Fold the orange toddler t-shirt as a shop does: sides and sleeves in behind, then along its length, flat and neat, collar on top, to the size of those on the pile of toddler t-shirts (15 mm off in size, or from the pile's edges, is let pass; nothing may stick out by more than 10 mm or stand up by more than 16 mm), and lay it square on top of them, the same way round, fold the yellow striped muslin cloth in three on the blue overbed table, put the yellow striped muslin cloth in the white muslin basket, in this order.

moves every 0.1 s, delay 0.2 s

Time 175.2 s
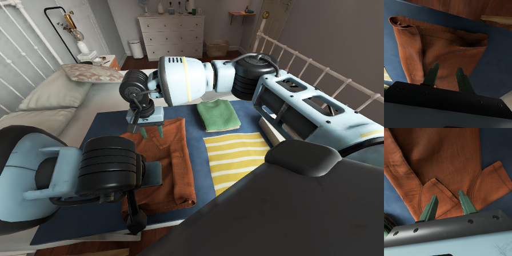C548 R464602328500600500401500487050e541542332 L471599282497598522401500487042e400533247 E469549

R513503502 L514505486496500499500
R509503501 L512508488497500499500
R506504501 L509509490497500500497
R503506500e501499500 L504511494497500500497
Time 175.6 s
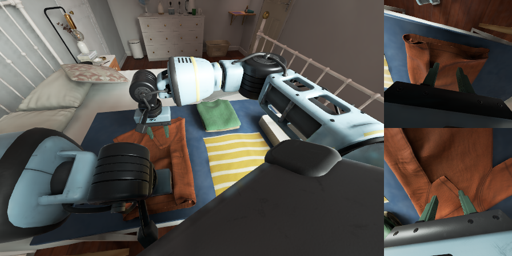C548 R469603329500600500401500487050e546542333 L477601276498599516401500487042e403535250 E469549

R502508500 L501512498
R500508500 L500512500
R500508500 L500511500
L500506500
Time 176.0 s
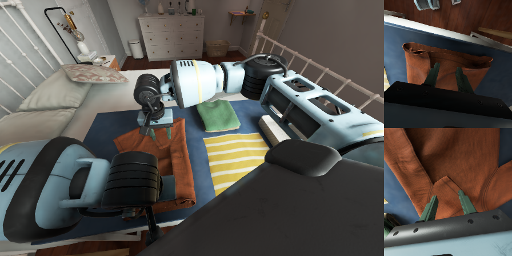C548 R470607329500600500401500487050e547543334 L478606275498599514401499487039e405539251 E469549

R500501500
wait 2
R500501500 L500500500
R500502500
R500502500
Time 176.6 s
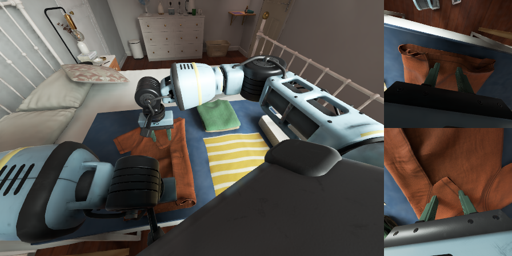C548 R470608329500600500401500487050e547544334 L478608275498599514401499488039e405540251 E469549

R500502500
R500503500
R500503500
R500503500
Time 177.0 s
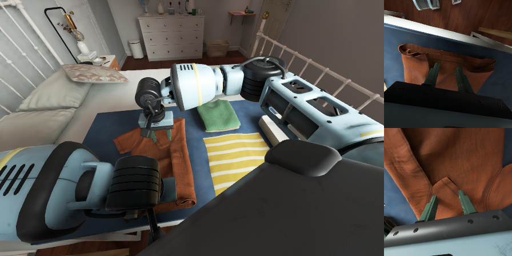C548 R470609329500600500401500487050e547544334 L478608275498599514401499488039e405540251 E469549

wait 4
L500501500
hold
R500502500
hold
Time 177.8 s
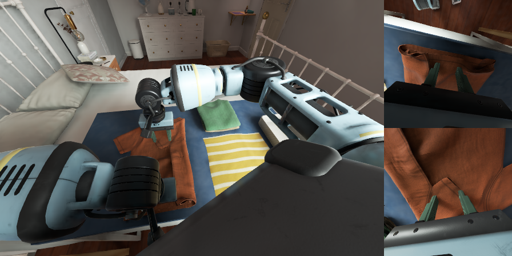C548 R470609329500600500401500487050e547544334 L478608275498599514401499488039e405540251 E469549

L500501501
hold
L500501500
L500501499
L500501497
L500501496
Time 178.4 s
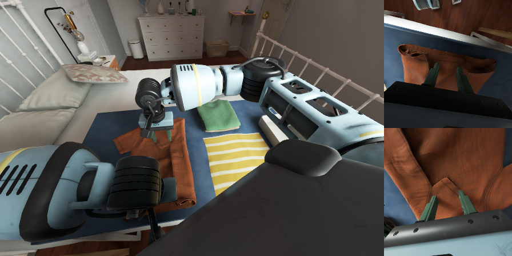C548 R470609329500600500401500487050e547544334 L478609275498599514401499488039e405540251 E469549

L500501496
L500501496
L500501496
L501501495
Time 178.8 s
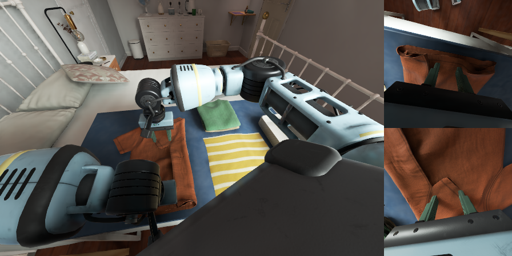C548 R470609329500600500401500487050e547544334 L478609273498599514401499488039e405540251 E469549

L501501495
L501501496
L500501496
L500501495
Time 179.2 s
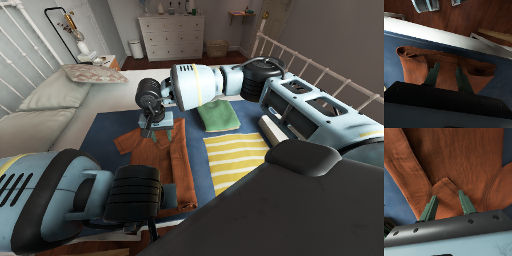C548 R470609329500600500401500487050e547544334 L478609271498599514401500488039e405540251 E469549

L500501495
L500501496
hold
hold
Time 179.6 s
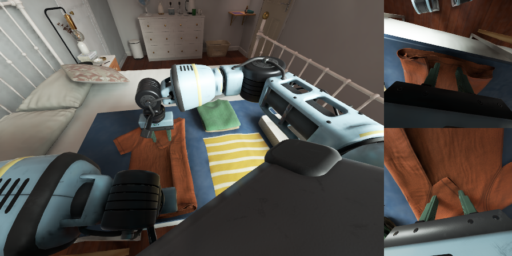C548 R470609329500600500401500487050e547544334 L479609269498599514401500487039e404541251 E469549

hold
hold
R499496500500500500494 L500498500499500500495
R498489500 L500494500
R496483501500500500494 L500489500499500500500
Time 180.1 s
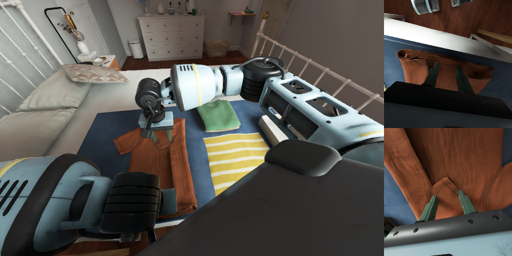C548 R470608329500600500401500487044e547544334 L479609269498599513401500487039e404540251 E469549

R494481501 L499487499
R492483500501500499500 L498487500499500500500
R489487500 L497488500498500499500
R484490500501500500500 L496489500498500499500
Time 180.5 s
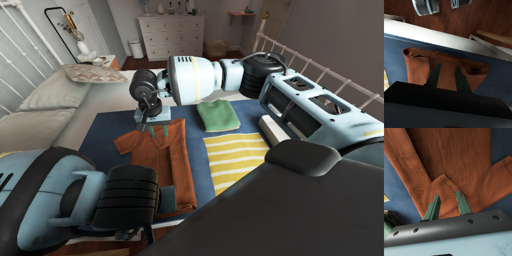C548 R468601329500600500401500487038e544541333 L478604269498599512401499487034e404537250 E469549

R479491500502500501500 L494490500498500500500
R475493501 L491491500497500500500
R471494501502500500500 L487492501497499499500
R468495501502500500500 L482493502498500499500
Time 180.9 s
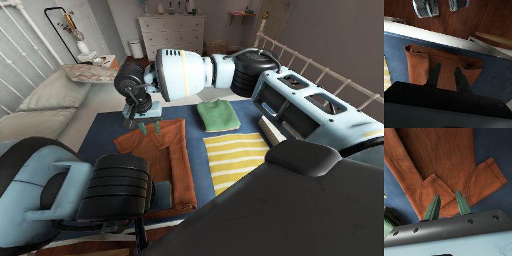C548 R459597329500600502401500487038e536539331 L476599269499600509401500487034e401535248 E469549

R466496500503500500500 L480494502498500500500
R467498500 L480495502497500500500
R469499500502500501500 L480496502497500500500
R471502500502500501500 L481499501498500500500
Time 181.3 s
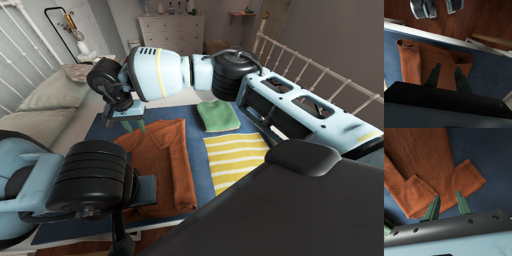C548 R445595330500600506401501487038e522538324 L467597270499600505401500487034e395534242 E469549

R473504500502500501500 L484501500498500500500
R476507499502500500500 L485502500
R479508499 L486503500499500500500
R481509499501500500500 L487504500499500500500
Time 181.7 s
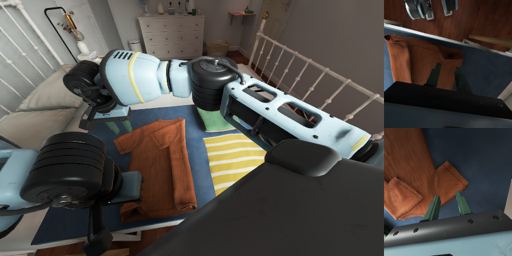C548 R433597330500600508401501487038e510539316 L460596270500600502401500487034e390535237 E469549

R483509500502500501500 L489504500499500500500
R485509500 L491503500499500500500
R488507500 L493503500499500500500
R493504500 L496502500
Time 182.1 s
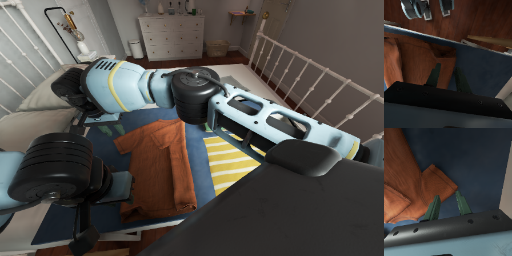C548 R425601329499599510401501487038e501542308 L455598270500600501401500487034e387536233 E469549

R498501500
hold
hold
L503500498500500500518
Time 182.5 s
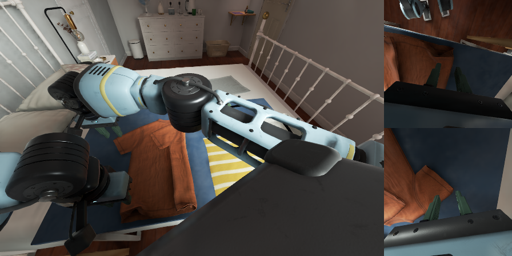C548 R424602329499599510401500487038e499543306 L454598270500600500401500487034e387537232 E469549

L507501495
L511502494
L512503493
L511504492e504498506
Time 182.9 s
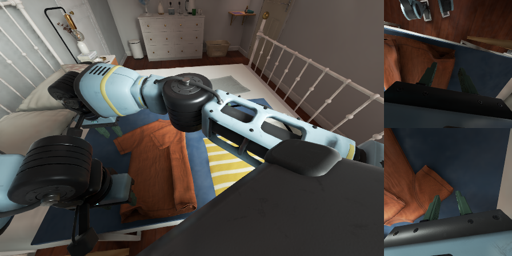C548 R424601329499599511401500487038e499543306 L457599268500600500401500487052e388537234 E469549

L510506492
L509507494
L507509495
L504512496
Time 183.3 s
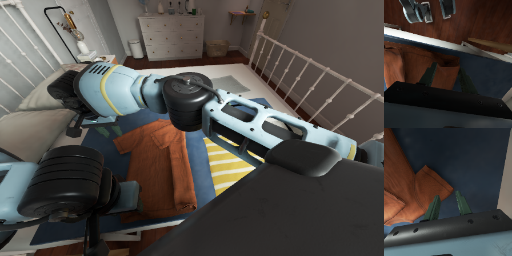C548 R424601329499599511401500487038e499542306 L461601265500600500401500487052e390537236 E469549

L503514497
L502513498
L501510499
L500505499
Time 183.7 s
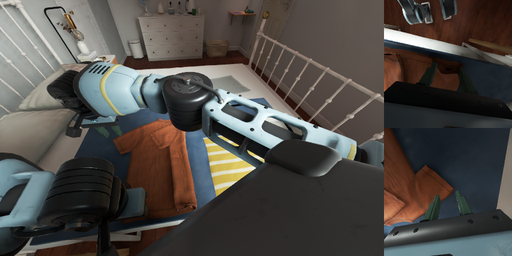C548 R424601329499599510401500487038e499542306 L463606264500600500401500487052e391540238 E469549

hold
L500500500
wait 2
L500501500
hold
L500501500
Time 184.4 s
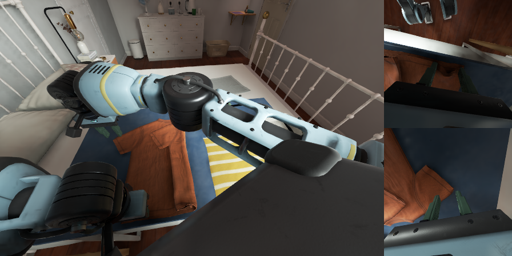C548 R424601329499599510401500487038e499542306 L463607263500600500401500487052e391541238 E469549

L500501500
hold
L500501500
L500501500
L500501500
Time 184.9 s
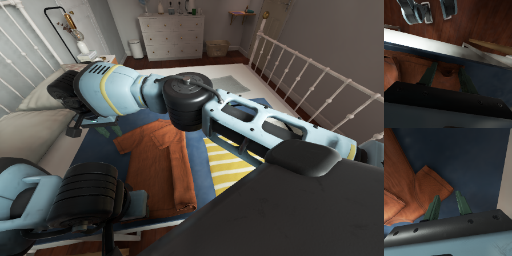C548 R424601329499599510401500487038e499542306 L463608263500600500401500487052e391541238 E469549

hold
hold
L500500500500500500516
L498501500
L497501499
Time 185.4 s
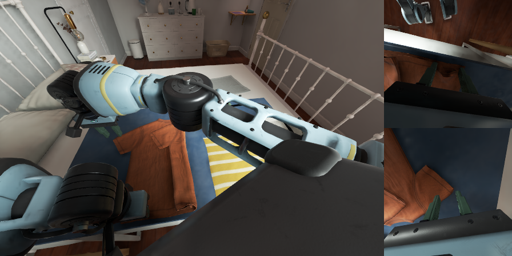C548 R424601329499599510401500487038e499542306 L463608263500600500401500487057e391542238 E469549

L497501499
L497501500
L498501500
L499501500
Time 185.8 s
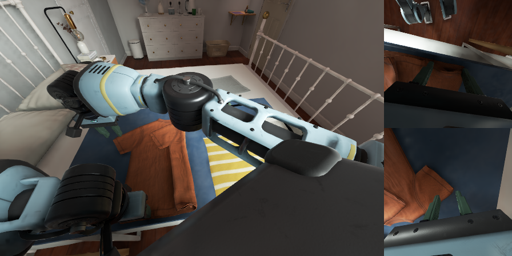C548 R424601329499599510401500487038e499542306 L462609263500600500401500487068e390542237 E469549

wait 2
L499497500
L499494500
L499490500
L498488500
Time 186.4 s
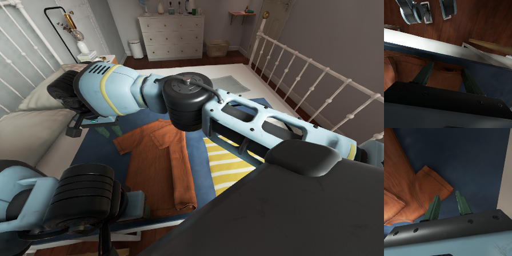C548 R424601329499599510401500487038e499542306 L461608263500600500401500487068e390541236 E469549

L496488501
L495489501
L492490503
L489491503
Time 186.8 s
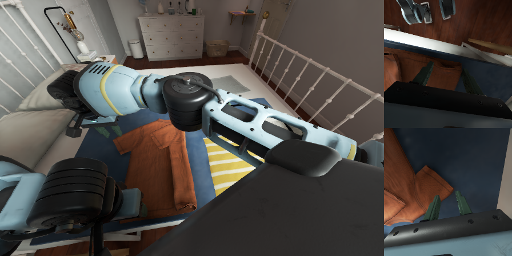C548 R424601329499599510401500487038e499542306 L460603263500600500401500487068e389538235 E469549

L489493503
L492496503
L496498502
hold
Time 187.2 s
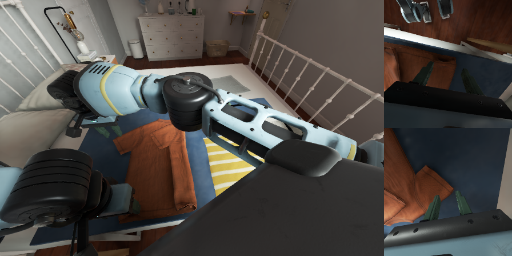C548 R424601329499599510401500487038e499542306 L456599265500600500401500487068e386537231 E469549

hold
hold
R499501500500500500494 L498502500500500499494
R498503499500500501500 L496503501500500498500
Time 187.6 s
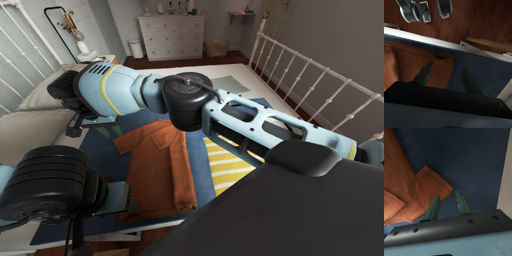C548 R424601329499599510401500487038e499542306 L455599265500600500401500487068e386536231 E469549

R498505498500500502500 L494505501500500497494
R498506499500500502500 L494506501501500496494
R498507499500500502500 L495508500501500496494
R499508499 L497509500500500497494
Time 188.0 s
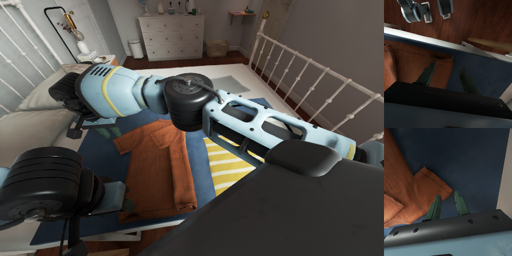C548 R423603329497599510401498487032e500543306 L453601265504600500401504487056e384539227 E469549

R499508500500500501500 L498511500500500499494
R499508500 L499511501500500499494
R500507499 L500510500500500500494
R500506499 L500509500500500500494
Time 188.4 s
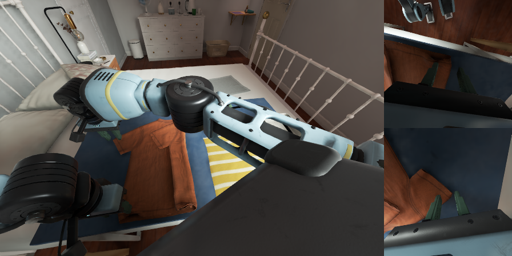C548 R422606328495599510401497487032e500545307 L452605265507600501401507487044e382542225 E469549

L500505499500500500494
L499501500500500500494
R500500500 L500500500500500500495
hold
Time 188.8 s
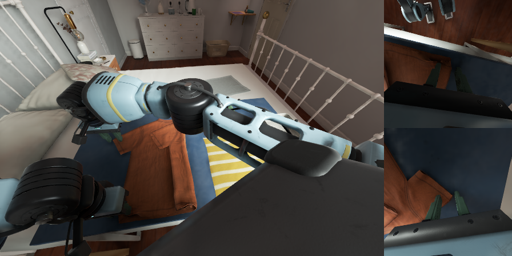C548 R422608328495599510401497487032e500546307 L452608265507600501401507487032e382544225 E469549

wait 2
R500501500 L500501500
R500503500 L500502500
R500503501 L500502500
R500503501 L500502500
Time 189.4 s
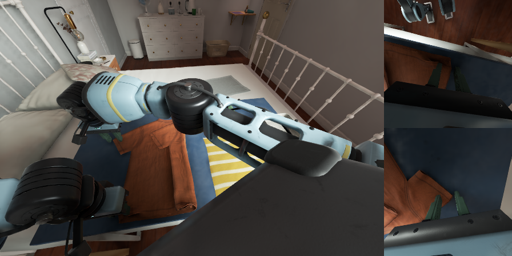C548 R422608328495599510401497487032e500546307 L452608265507600501401507487030e382544225 E469549

L500503500
R500503500
L500502500
hold
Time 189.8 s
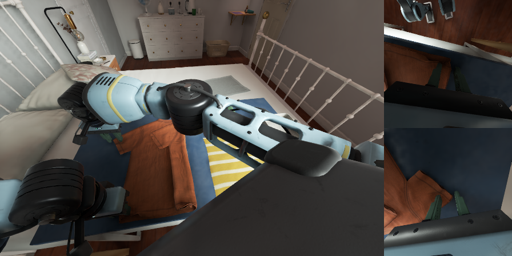C548 R422608328495599510401497487031e500547307 L452609265507600501401507487030e382544225 E469549

hold
R500503500500500500497 L500502500500500500497
L501502500
R501503501499500500497 L501502500500500501497
R501503501 L501502501
R502503501500500500497 L501502501500500500497
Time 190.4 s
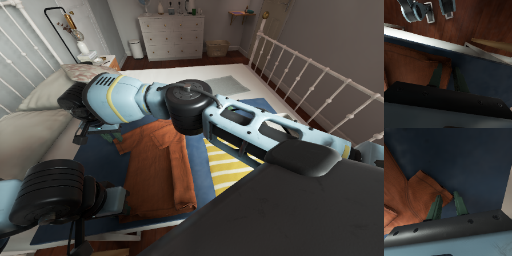C548 R423608328496599510401497487026e500547307 L452609266507600501401507487024e383544226 E469549

R503503501 L502502500
R502503501500500501497 L502502500500500500497
R502503501 L502502500
R502503501500500500497 L502502500500500500497
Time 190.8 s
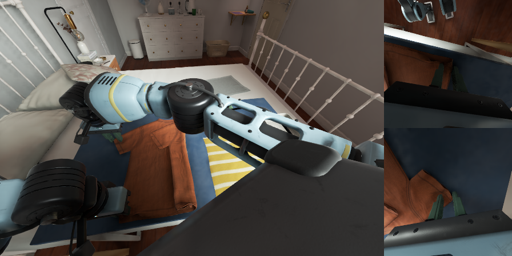C548 R423608328495599510401497487020e501547308 L453609266507600501401507487018e383545226 E469549

R503503501 L502502500
R503503501500500500497 L502502500500500501497
L502502501
R502503501500500500497 L502502501499500500497
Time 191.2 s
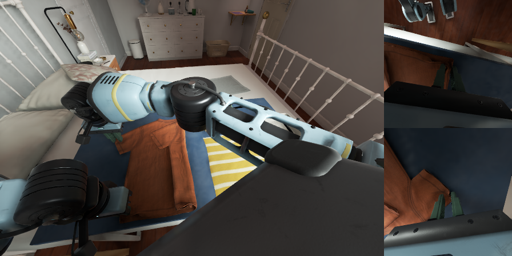C548 R424608329495599510401497487013e503546309 L454609266507600501401507487012e383545227 E469549

R503503501 L502502500
R502503501500500500497 L502503500500500500497
L501502500
R501503500500500500497
